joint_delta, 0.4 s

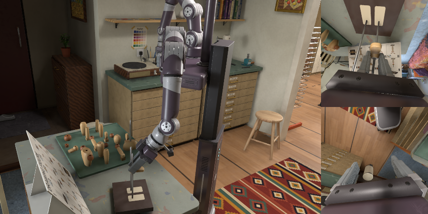R joints 20 11 22 129 0 17 -20, 305 -276 359, 0 0 -100, 0 100 0, 94. L joints 110 63 28 68 71 39 -146, 33 657 178, 53 28 -80, -47 88 0, 25. Torso joints 976. Base. Camera -376 1427 799, 34 -86 -39, -92 -38 4

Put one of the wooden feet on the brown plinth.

R500500500500500500500500 L502625487394509498488495
